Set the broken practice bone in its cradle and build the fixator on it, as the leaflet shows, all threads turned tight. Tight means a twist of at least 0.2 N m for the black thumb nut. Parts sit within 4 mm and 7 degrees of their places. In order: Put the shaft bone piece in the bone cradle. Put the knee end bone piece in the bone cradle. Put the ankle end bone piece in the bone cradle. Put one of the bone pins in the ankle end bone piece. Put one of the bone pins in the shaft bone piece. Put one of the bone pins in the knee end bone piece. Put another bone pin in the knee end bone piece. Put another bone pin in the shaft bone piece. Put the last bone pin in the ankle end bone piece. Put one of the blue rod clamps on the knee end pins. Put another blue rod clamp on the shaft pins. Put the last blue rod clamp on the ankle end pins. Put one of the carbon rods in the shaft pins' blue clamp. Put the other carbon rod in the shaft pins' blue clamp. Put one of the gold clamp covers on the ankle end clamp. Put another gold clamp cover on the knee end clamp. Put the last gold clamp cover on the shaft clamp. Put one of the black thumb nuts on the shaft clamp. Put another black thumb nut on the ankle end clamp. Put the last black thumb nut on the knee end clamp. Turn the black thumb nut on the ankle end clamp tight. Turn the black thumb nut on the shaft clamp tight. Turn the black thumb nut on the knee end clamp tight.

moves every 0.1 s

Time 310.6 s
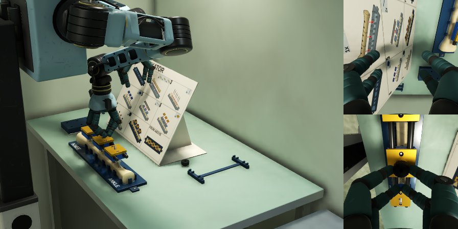C522 R448676635501600495585501553020t518483631i519519631m481508628r481492628e504589598 L471650693501600501415501448067t519542631i519458631m481458631r481542631e402576722

R499503499
R499503499t500508498i500487496m500499500r500501500
Rt500510497i500485495m500496499r500504499
Ri500484494m500495498r500505498
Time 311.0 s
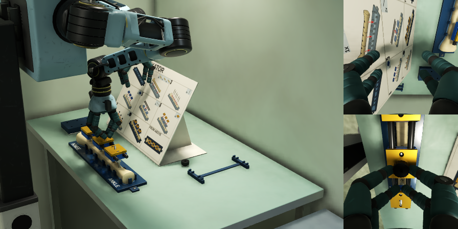C522 R448677635501600495585501553020t518483631i519519631m481508628r481492628e504589598 L471650693501600501415501448067t519542631i519458631m481458631r481542631e402576722

Rm500497499r500503499
Rt500508497i500486495m500499500r500501500
Ri500488496m500501500r500499500
Rt500507498i500489497m500502501r500498501
